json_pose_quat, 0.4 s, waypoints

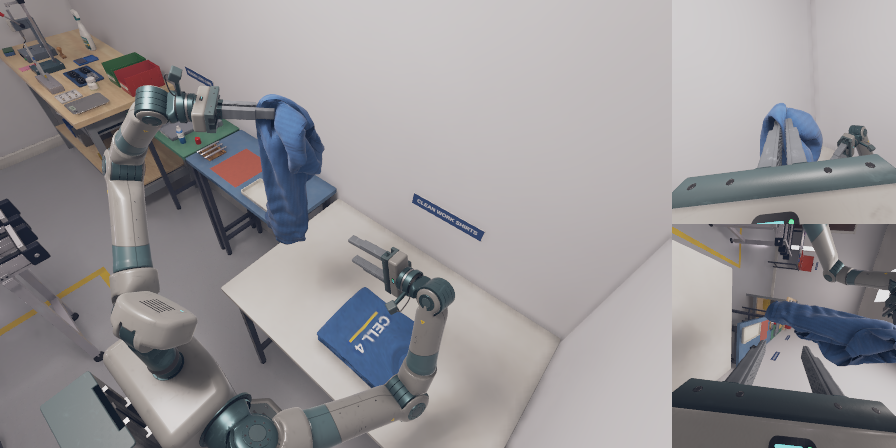R 576 -110 476, 6 98 -21, 0 21 98, 66. L 545 148 818, 74 -66 -12, -66 -75 0, 8. Base. Camera 69 -485 1276, 50 45 -74, 66 -75 0
{"right": {"position": [0.576, -0.110, 0.476], "rotation": [0.024, 0.017, 0.778, 0.628], "gripper": 0.066}, "left": {"position": [0.545, 0.148, 0.818], "rotation": [0.235, 0.701, -0.265, 0.619], "gripper": 0.008}, "base": [0.000, 0.000, 0.000]}

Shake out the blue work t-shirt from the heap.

{"right": {"position": [0.573, -0.102, 0.460], "rotation": [-0.119, 0.099, 0.783, 0.602], "gripper": 0.063}, "left": {"position": [0.537, 0.139, 0.818], "rotation": [0.268, 0.684, -0.299, 0.609], "gripper": 0.005}, "base": [0.000, -0.001, -0.001]}
